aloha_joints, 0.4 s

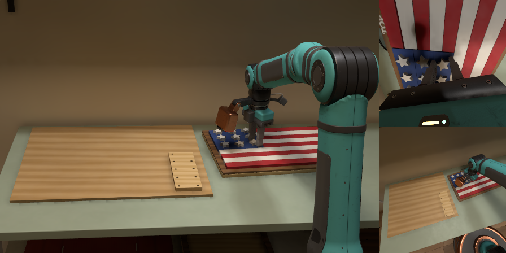R joints -21 8 107 -3 64 -107, 674 222 45, 2 -3 -100, -78 -63 0, 31. Camera -910 201 823, 89 14 -43, 17 -98 5
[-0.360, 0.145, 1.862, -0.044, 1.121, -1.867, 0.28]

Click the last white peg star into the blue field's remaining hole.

[-0.360, 0.151, 1.867, -0.044, 1.113, -1.867, 0.19]
